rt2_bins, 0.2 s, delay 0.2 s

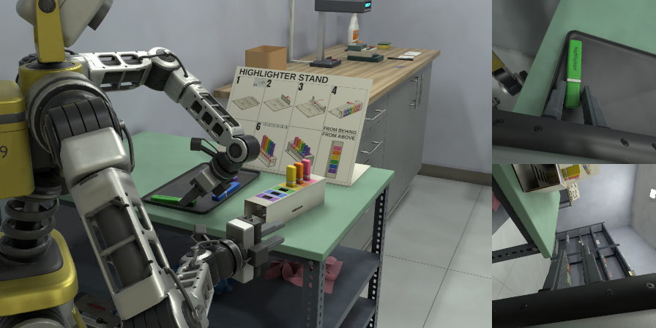R 423 -106 917, 92 39 0, 0 -1 100, 22. L 356 235 870, -47 53 -71, 74 67 0, 26. Base. Camera -81 -1064 1434, 39 86 -33, 91 -41 1

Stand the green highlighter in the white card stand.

0 128 128 128 128 128 128 204 132 124 139 129 110 128 255 128 128 128
